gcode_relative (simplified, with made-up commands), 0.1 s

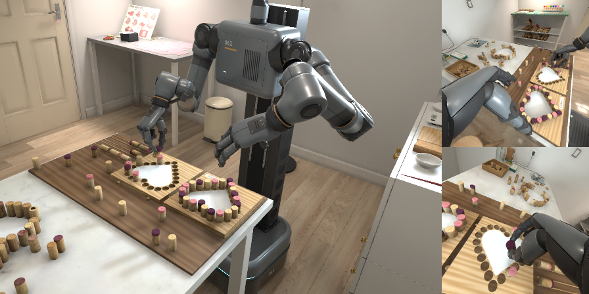R 487 -51 121, -5 22 -97, 100 -4 -6, 6, tips 16 30 123, 25 62 124, 6 44 64, -13 42 57. L 512 329 281, -36 -36 -86, -82 57 10, 96, tips 17 13 122, 29 -106 123, 6 -107 125, -18 -107 121. Base. Camera 1107 771 675, -67 -58 -47, -68 74 6

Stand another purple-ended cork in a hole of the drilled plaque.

T1 G91 G1 X0.9 Y21.3 Z-4.4 A6.8 B1.0 C0.3 S0.0
T1 M100 (thumb) 1.3 0.4 0.5
T1 M100 (middle) 0.0 1.0 -0.3
